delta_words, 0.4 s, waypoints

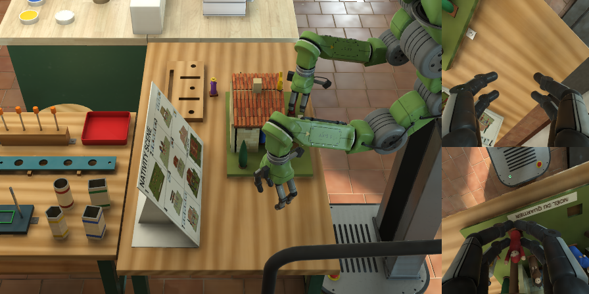R 270 1311 1481, -4 100 1, -31 -1 -95, 0, tips 18 -9 144, 18 6 143, -18 15 146, -18 -16 146. L 157 1259 1050, 0 100 0, 58 -1 -82, 60, tips 19 38 147, 18 -38 147, -18 -38 146, -18 37 146. Base. Camera 1383, 0 71 70, 100 -1 0

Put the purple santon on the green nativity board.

R right 3 down 9 away 1 tipleft 6t500500500i500499500m500491497r500509496 L right 1 open 1t500501500i500500500m500500500r500500500 B500500500
